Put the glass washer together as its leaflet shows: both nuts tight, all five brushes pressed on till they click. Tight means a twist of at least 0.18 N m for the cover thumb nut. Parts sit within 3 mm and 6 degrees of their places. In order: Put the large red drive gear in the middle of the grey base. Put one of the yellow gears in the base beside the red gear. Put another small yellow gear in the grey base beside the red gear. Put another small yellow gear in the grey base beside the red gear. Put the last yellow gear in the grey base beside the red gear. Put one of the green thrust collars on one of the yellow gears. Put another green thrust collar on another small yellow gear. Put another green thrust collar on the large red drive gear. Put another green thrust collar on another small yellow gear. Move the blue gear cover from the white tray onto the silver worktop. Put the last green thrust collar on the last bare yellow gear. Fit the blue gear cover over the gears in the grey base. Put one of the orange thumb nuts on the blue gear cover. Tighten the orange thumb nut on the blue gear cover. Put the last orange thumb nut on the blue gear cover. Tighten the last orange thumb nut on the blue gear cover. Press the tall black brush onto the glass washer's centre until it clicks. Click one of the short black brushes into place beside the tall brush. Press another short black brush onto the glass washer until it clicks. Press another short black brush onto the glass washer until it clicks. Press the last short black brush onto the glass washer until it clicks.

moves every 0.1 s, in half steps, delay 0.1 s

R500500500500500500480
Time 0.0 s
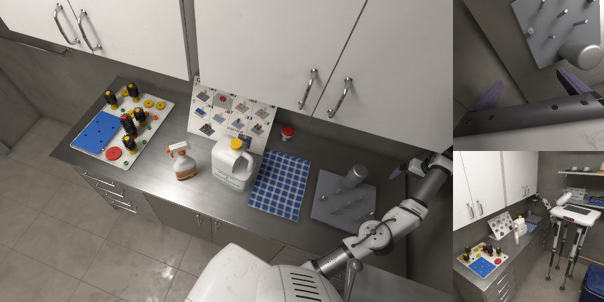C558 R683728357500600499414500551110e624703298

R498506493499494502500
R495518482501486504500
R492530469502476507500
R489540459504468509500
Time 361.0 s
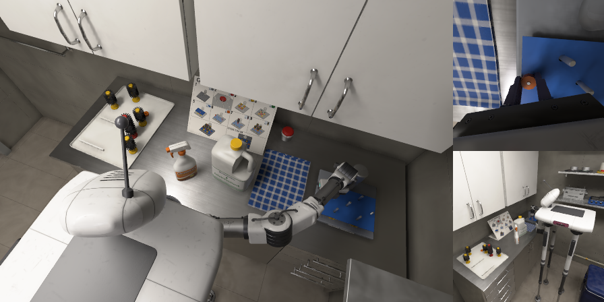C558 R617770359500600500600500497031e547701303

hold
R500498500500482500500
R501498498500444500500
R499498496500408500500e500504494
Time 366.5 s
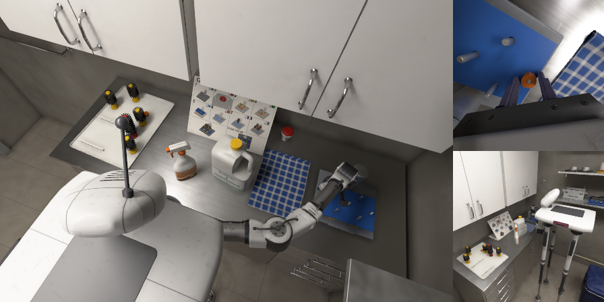C558 R617769359500600500407500464038e548710300

hold
hold
hold
R500498500500508500492e499492502
R500498500500544500500e499490502
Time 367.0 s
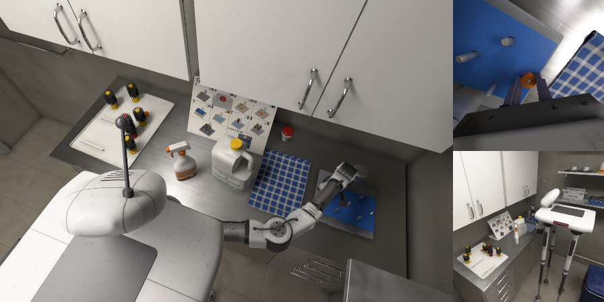C558 R617769359500600500407500464028e548710300

R500500500500582500500
R500500500500488500500
hold
R500500500500462500500
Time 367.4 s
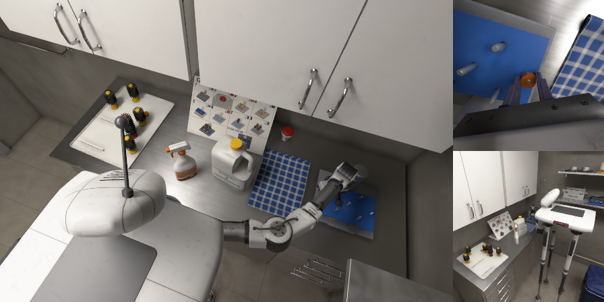C558 R617769359500600500404500471030e548710300

hold
hold
R500500500500508500491e499492502
R500500500500518500500
R500500500500524500500
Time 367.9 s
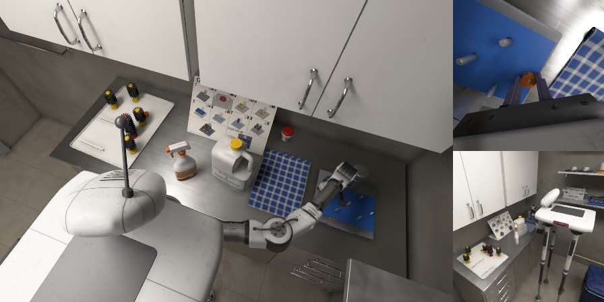C558 R617769359500600500405500469028e548710300

R500500500500494500500
hold
hold
hold
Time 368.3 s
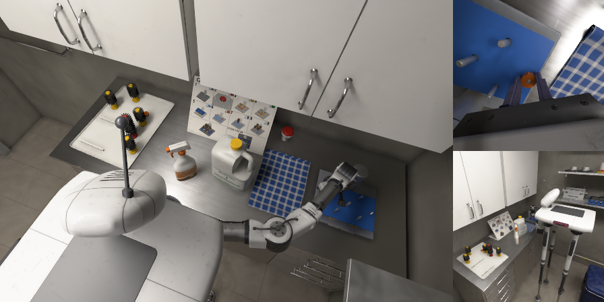C558 R617769359501600500405500470029e548710300

hold
R500500500500498500510
hold
hold
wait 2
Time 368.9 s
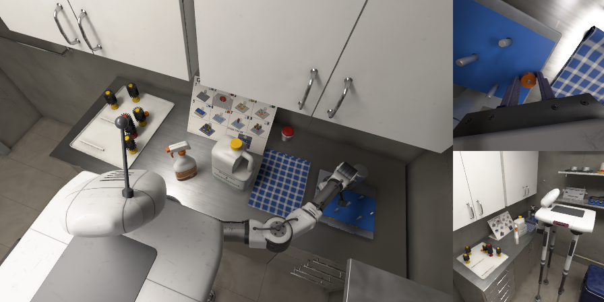C558 R617769359501600500405500469038e548710300

hold
R500500500500484500500
R500500500500452500500
R500500500501424502500e498504499
R500500500501412502500
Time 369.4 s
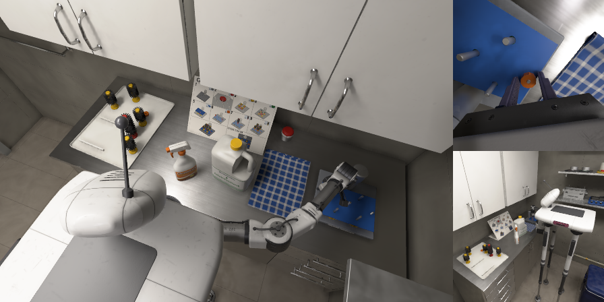C558 R617769359501600500408500462038e548710300

R501500498500426500500
R500500500500458500500
hold
hold
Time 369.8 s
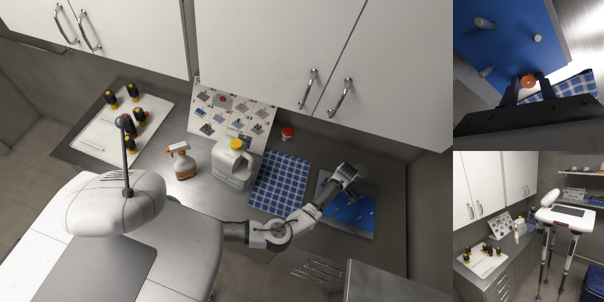C558 R617769359500600500441500419038e548711300

R500500500500502500482
hold
hold
hold
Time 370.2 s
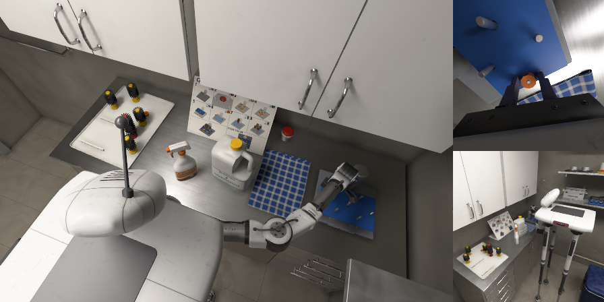C558 R617769359500600500441500419038e548711300

hold
hold
R500500500500518500500
R500500500500560500500e500494500
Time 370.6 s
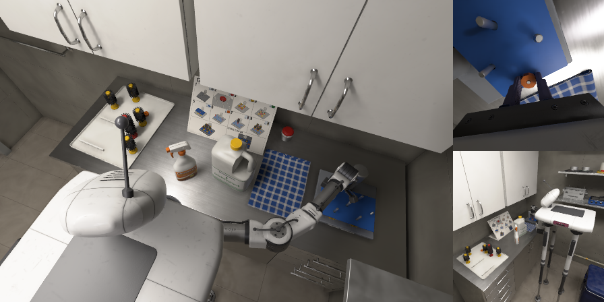C558 R617769359500600500441500419029e548711300

R500500500498596499500
R500500500498612499500e499490502
R499500502498600499500
R499500502500572500500
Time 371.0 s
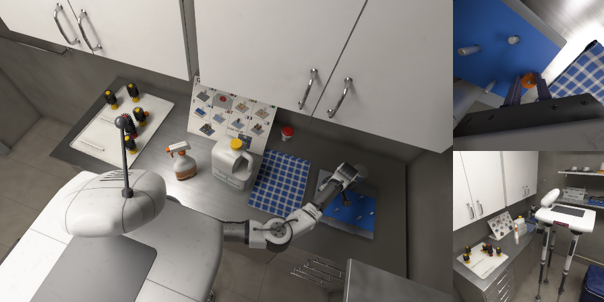C558 R617769359500600500412500453028e548710300

R500500500500476500500
hold
R501500498500470500500
Re501494502
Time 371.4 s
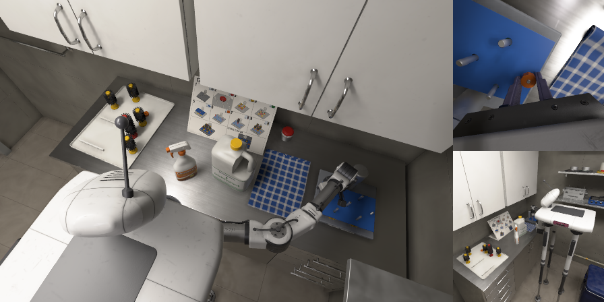C558 R617769359500600500405500467029e548711300

hold
R501500498500502500500
R501500498500510500500
R501500498500520500500
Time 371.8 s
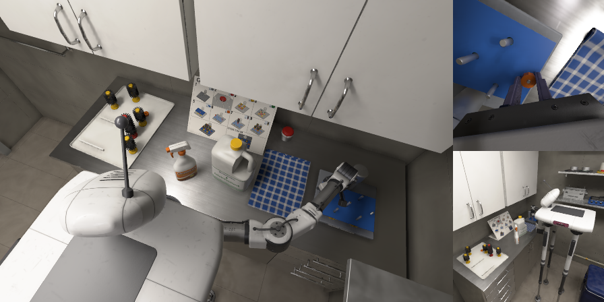C558 R617769359500600500406500467028e548710300

R500500500500498500500
hold
hold
hold
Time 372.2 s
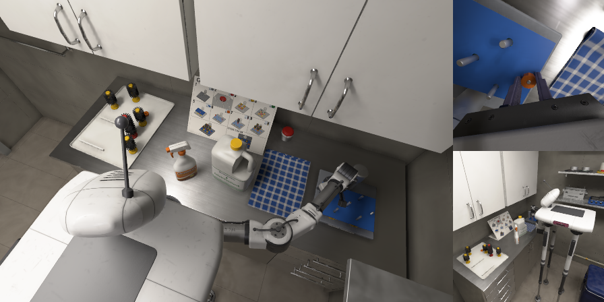C558 R617769359500600500405500468028e548710300

hold
R500500500500500500510
hold
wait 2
R500500500500498500500
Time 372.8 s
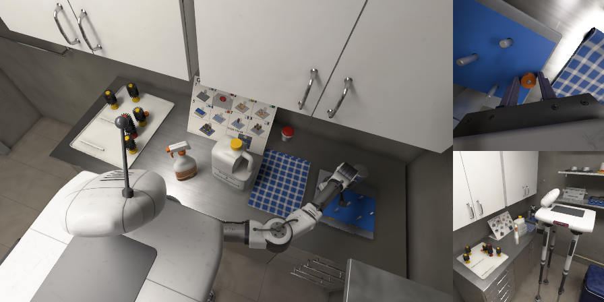C558 R617769359500600500405500468037e548710300

R500500500500472500500
R499500502500438500500e501502502
R499500502500416500500
R500500500500414500500
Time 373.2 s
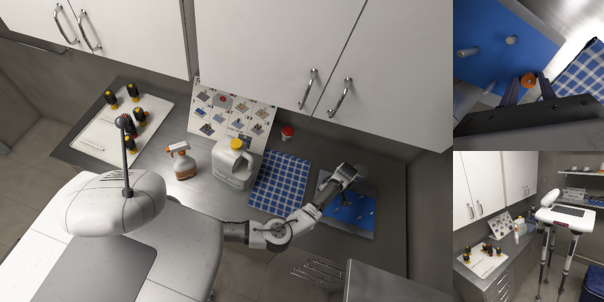C558 R617769359500600500410500456038e548711300

R500500500500440500500e501500502
R500500500500472500500
hold
R500500500500500500482
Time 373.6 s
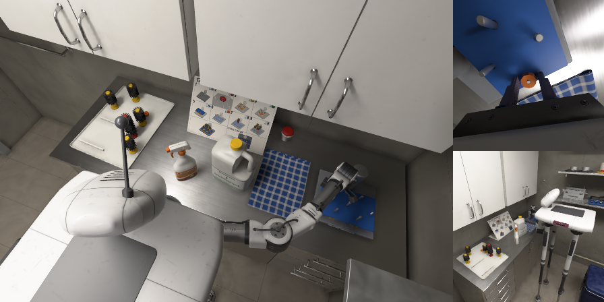C558 R617769359500600500442500418038e548711300

hold
hold
hold
hold
R500500500
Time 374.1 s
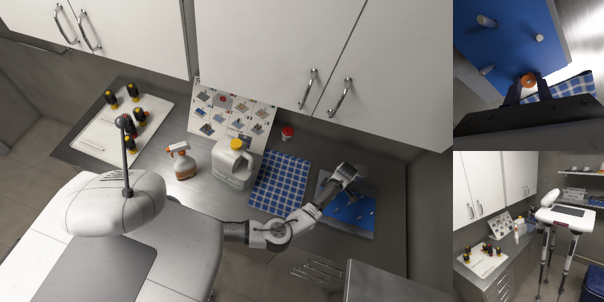C558 R617769359500600500442500418029e548711300

R500500500500502500500
R500500500500530500500
R500500500500568500500
R500500500500574500500e501494502
R500500500500556500500
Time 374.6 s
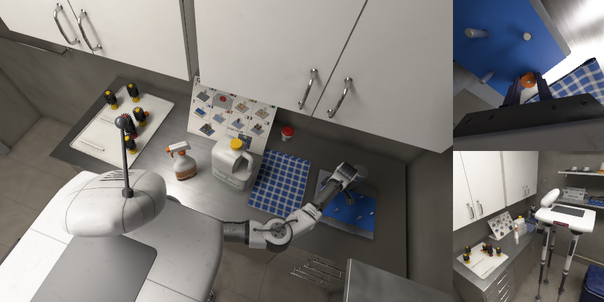C558 R617769359500600500422500438029e548711300

R500500500500538500500
R500500500500534500500
R500500500500534500500
R500500500500494500500
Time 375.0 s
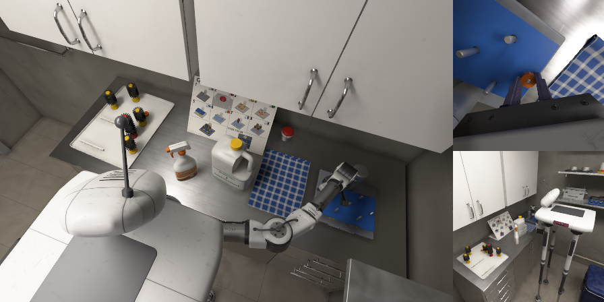C558 R617769359500600500408500461028e548710300

hold
hold
hold
hold
R500500500500508500500
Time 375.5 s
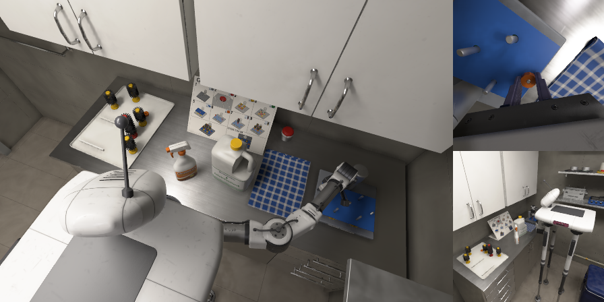C558 R617769359500600500410500456027e548711300

R500500500500516500500
R500500500500522500500
R500500500500494500500
hold
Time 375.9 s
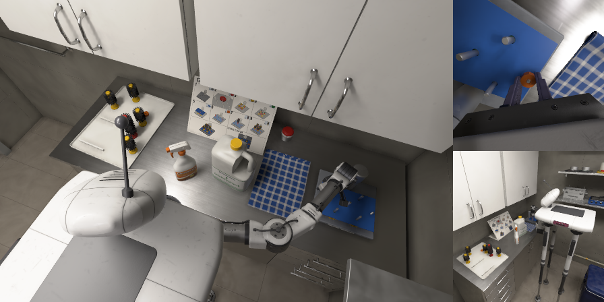C558 R617769359500600500407501462028e548711300

hold
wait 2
R500500500500500500511
hold
hold
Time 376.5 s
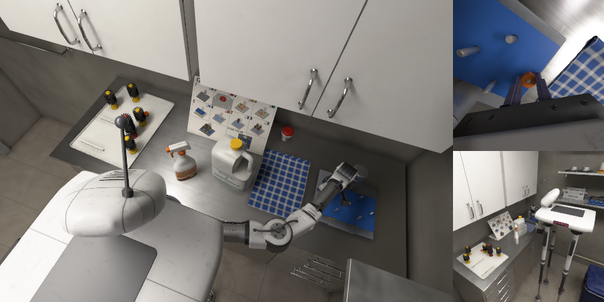C558 R617769359500600500410501457027e548711300

hold
R500500500500482500500
R501500498500448500500
R501500498499422502500e498498501
